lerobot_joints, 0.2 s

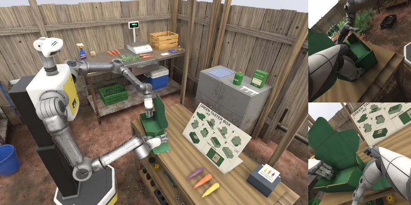R joints 9 20 -4 104 67 -53 33, 625 -157 926, 2 93 -37, 100 -4 -3, 104, tips 6 -38 116, 25 141 113, 7 141 114, -11 141 110. L joints 66 46 -77 95 102 -45 -41, 623 77 914, 0 -2 -100, 1 100 -2, 3, tips 17 -43 132, 20 -63 135, 7 -62 134, -12 -60 130. Torso joints 811. Base. Camera 443 -1024 1822, 17 80 -57, 98 -21 0
{"right_j1.pos": 9.5, "right_j2.pos": 19.6, "right_j3.pos": -4.3, "right_j4.pos": 103.9, "right_j5.pos": 67.3, "right_j6.pos": -53.4, "right_j7.pos": 32.9, "right_grip.pos": 100, "right_thumb_x.pos": 5.9, "right_thumb_y.pos": -37.7, "right_thumb_z.pos": 115.7, "right_index_x.pos": 25.1, "right_index_y.pos": 140.6, "right_index_z.pos": 113.5, "right_middle_x.pos": 6.7, "right_middle_y.pos": 141.3, "right_middle_z.pos": 113.8, "right_ring_x.pos": -11.0, "right_ring_y.pos": 141.3, "right_ring_z.pos": 110.3, "left_j1.pos": 65.9, "left_j2.pos": 46.1, "left_j3.pos": -77.4, "left_j4.pos": 94.8, "left_j5.pos": 101.8, "left_j6.pos": -44.6, "left_j7.pos": -41.1, "left_grip.pos": 3, "left_thumb_x.pos": 17.5, "left_thumb_y.pos": -43.0, "left_thumb_z.pos": 132.4, "left_index_x.pos": 20.4, "left_index_y.pos": -62.5, "left_index_z.pos": 134.7, "left_middle_x.pos": 6.6, "left_middle_y.pos": -62.0, "left_middle_z.pos": 134.3, "left_ring_x.pos": -11.6, "left_ring_y.pos": -60.3, "left_ring_z.pos": 129.8, "t1.pos": 810.7, "forward.pos": 0.0, "left.pos": 0.0, "turn_left.pos": 0.0}

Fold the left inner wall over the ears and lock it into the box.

{"right_j1.pos": 9.3, "right_j2.pos": 17.5, "right_j3.pos": -6.1, "right_j4.pos": 104.7, "right_j5.pos": 63.8, "right_j6.pos": -52.5, "right_j7.pos": 34.6, "right_grip.pos": 100, "right_thumb_x.pos": 5.9, "right_thumb_y.pos": -36.7, "right_thumb_z.pos": 116.7, "right_index_x.pos": 25.1, "right_index_y.pos": 137.6, "right_index_z.pos": 116.5, "right_middle_x.pos": 6.7, "right_middle_y.pos": 138.3, "right_middle_z.pos": 116.8, "right_ring_x.pos": -11.0, "right_ring_y.pos": 138.3, "right_ring_z.pos": 113.3, "left_j1.pos": 65.9, "left_j2.pos": 46.0, "left_j3.pos": -77.4, "left_j4.pos": 94.7, "left_j5.pos": 101.8, "left_j6.pos": -44.7, "left_j7.pos": -41.1, "left_grip.pos": 1, "left_thumb_x.pos": 16.4, "left_thumb_y.pos": -77.5, "left_thumb_z.pos": 113.6, "left_index_x.pos": 21.4, "left_index_y.pos": -39.5, "left_index_z.pos": 124.7, "left_middle_x.pos": 6.0, "left_middle_y.pos": -55.2, "left_middle_z.pos": 131.4, "left_ring_x.pos": -10.6, "left_ring_y.pos": -56.3, "left_ring_z.pos": 128.8, "t1.pos": 810.7, "forward.pos": 0.0, "left.pos": 0.0, "turn_left.pos": 0.0}
